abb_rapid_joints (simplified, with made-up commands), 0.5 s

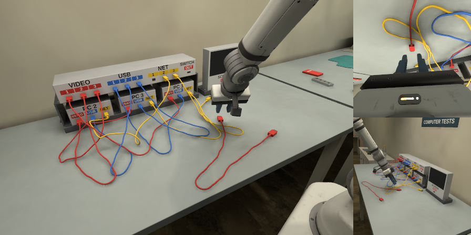R joints 9 9 137 -71 17 98, 484 -129 69, 41 -34 -85, 65 76 0, 27. Torso joints 404. Camera 141 381 412, 65 -55 -53, -67 -74 -5
MoveAbsJ [8.9,8.9,137.2,-71.2,17.1,97.8], v10, fine, tool0;
g_MoveTo 26.8;
Set_torso [404.5];

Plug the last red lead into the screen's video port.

MoveAbsJ [10.6,15.1,135.5,-86.2,15.1,111.9], v150, fine, tool0;
